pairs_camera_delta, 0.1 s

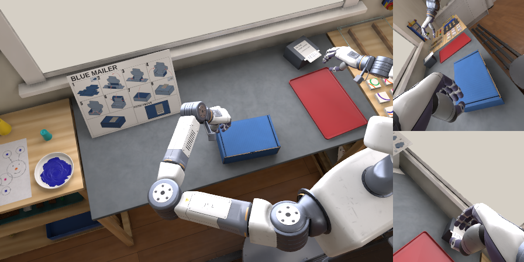R 560 -280 1436, -31 16 94, -59 -81 -5, 26, tips 15 26 125, 21 67 125, 4 67 125, -13 68 121, -28 70 110. L 92 -5 1339, 1 46 89, -89 40 -20, 7, tips 16 -38 122, 21 -60 124, 4 -60 124, -12 -62 122, -28 -65 109. Base. Camera 1349, 0 -46 -89

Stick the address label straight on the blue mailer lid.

R: position x=+38 y=-34 z=+17 rotation rx=+3.0 ry=+0.7 rz=+2.4 grip=+1 thumb thumb_x=+0 thumb_y=+0 thumb_z=+0 index index_x=+0 index_y=+0 index_z=+0 middle middle_x=+0 middle_y=+0 middle_z=+1 little little_x=+0 little_y=+0 little_z=+0 | L: position x=+3 y=-4 z=+6 rotation rx=+0.5 ry=+0.9 rz=+2.9 grip=-7 thumb thumb_x=+1 thumb_y=-11 thumb_z=-4 index index_x=+0 index_y=+7 index_z=-2 middle middle_x=+0 middle_y=+4 middle_z=-1 ring ring_x=+0 ring_y=+0 ring_z=+0 little little_x=+0 little_y=+0 little_z=+0 | base forward=+0 left=+0 turn_left=+0.0
